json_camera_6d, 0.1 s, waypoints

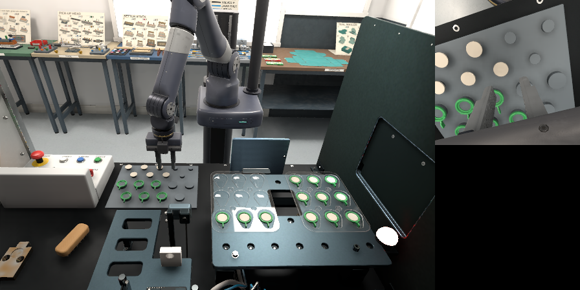R -177 69 911, -3 83 55, 100 1 5, 35. Base. Camera 646, 4 -83 -56
{"arm": {"position": [-0.177, 0.069, 0.911], "rotation": [-0.035, -0.551, 0.834, 0.999, 0.008, 0.047], "gripper": 0.035}, "base": [0.000, 0.000, 0.000]}

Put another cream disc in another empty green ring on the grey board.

{"arm": {"position": [-0.183, 0.076, 0.927], "rotation": [-0.044, -0.559, 0.828, 0.998, 0.009, 0.059], "gripper": 0.035}, "base": [0.000, 0.000, 0.000]}
